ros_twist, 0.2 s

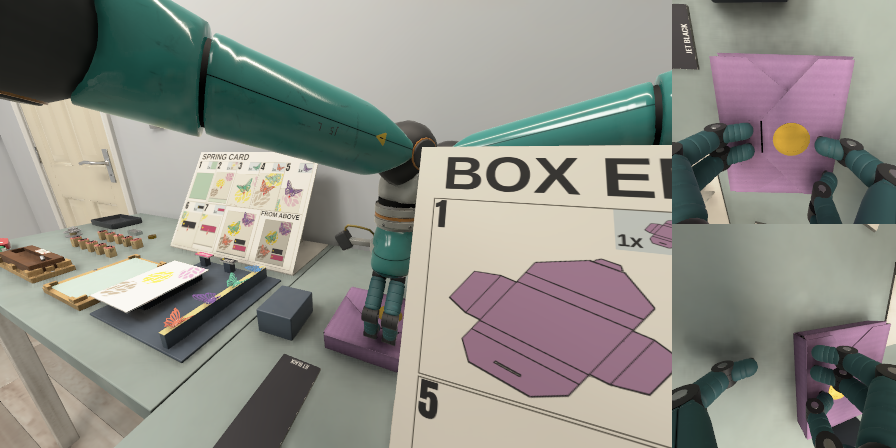R 512 -198 22, -25 15 -95, -83 46 30, 53, tips 0 -35 132, 12 35 134, -12 34 134. L 467 -113 27, 0 1 -100, 87 -49 0, 58, tips 0 38 128, 12 -37 129, -12 -36 129. Base. Camera 199 -8 262, 95 -9 -30, -10 -100 0

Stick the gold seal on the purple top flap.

right_twist: {linear: {x: 0.000, y: 0.000, z: 0.000}, angular: {x: 0.00, y: 0.00, z: 0.00}}
right_gripper: {position: 0.051}
right_thumb: {thumb_x: 0.000, thumb_y: 0.000, thumb_z: 0.000}
right_index: {index_x: 0.000, index_y: 0.000, index_z: 0.000}
right_middle: {middle_x: 0.000, middle_y: 0.000, middle_z: 0.000}
left_twist: {linear: {x: -0.009, y: 0.004, z: 0.000}, angular: {x: 0.05, y: 0.07, z: 0.00}}
left_gripper: {position: 0.024}
left_thumb: {thumb_x: 0.000, thumb_y: -0.084, thumb_z: -0.019}
left_index: {index_x: 0.000, index_y: 0.072, index_z: -0.019}
left_middle: {middle_x: 0.000, middle_y: 0.070, middle_z: -0.018}
cmd_vel: {linear: {x: 0.000, y: 0.000}, angular: {z: 0.00}}
